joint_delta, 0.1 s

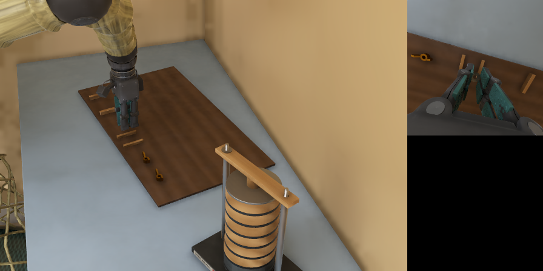R joints 115 18 50 121 -82 -51 -112, 555 28 68, -1 0 -100, -41 91 1, 17. Torso joints 603. Base. Camera 693 -1276 942, 5 81 -58, 100 -6 0

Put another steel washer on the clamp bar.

R529547500503534478486483 B500500500
